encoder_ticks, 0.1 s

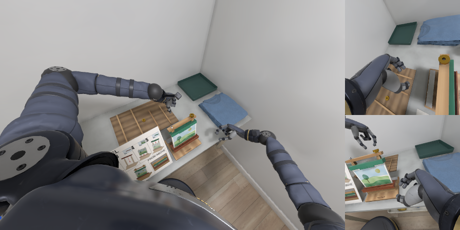R joints 28 33 -39 69 104 -60 -24, 499 -123 944, -44 62 -65, 82 58 0, 25, tips 16 27 124, 23 68 126, 7 67 125, -10 40 66, -22 39 60. L joints 77 55 -102 113 42 -54 84, 518 196 1038, -7 -19 -98, -99 -7 8, 39, tips 15 -20 124, 23 -74 125, 6 -74 125, -10 -40 66, -21 -39 59. Torso joints 886. Base. Head 22 55. Camera 117 28 1586, 53 22 -82, 38 -93 0
2363,2421,1599,2830,3234,1363,1775,25,16,27,124,23,68,126,7,67,125,-10,40,66,-22,39,60,2920,2679,891,3333,2525,1436,3001,39,15,-20,124,23,-74,125,6,-74,125,-10,-40,66,-21,-39,59,886,0,0,2048,2299,2673

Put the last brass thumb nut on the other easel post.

2363,2420,1599,2830,3234,1363,1775,25,16,27,124,23,68,126,7,67,125,-10,40,66,-21,39,60,2872,2721,896,3317,2470,1426,3064,39,15,-20,124,23,-74,125,6,-74,125,-10,-40,66,-21,-39,59,886,0,0,2048,2297,2674
